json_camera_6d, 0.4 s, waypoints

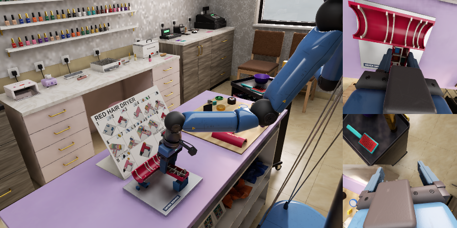R 846 -291 1649, 9 54 84, 99 2 -12, 94. L -15 209 1003, -12 81 57, 63 -38 68, 43. Base. Camera 730, -4 -89 -46
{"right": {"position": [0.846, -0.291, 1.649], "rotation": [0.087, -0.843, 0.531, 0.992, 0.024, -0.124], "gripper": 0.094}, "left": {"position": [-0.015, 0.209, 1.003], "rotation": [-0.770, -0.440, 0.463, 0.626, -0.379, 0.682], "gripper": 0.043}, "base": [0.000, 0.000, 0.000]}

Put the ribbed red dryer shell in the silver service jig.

{"right": {"position": [0.846, -0.291, 1.649], "rotation": [0.087, -0.843, 0.531, 0.992, 0.024, -0.124], "gripper": 0.094}, "left": {"position": [-0.016, 0.219, 1.012], "rotation": [-0.771, -0.439, 0.461, 0.624, -0.379, 0.683], "gripper": 0.033}, "base": [0.000, 0.000, 0.000]}
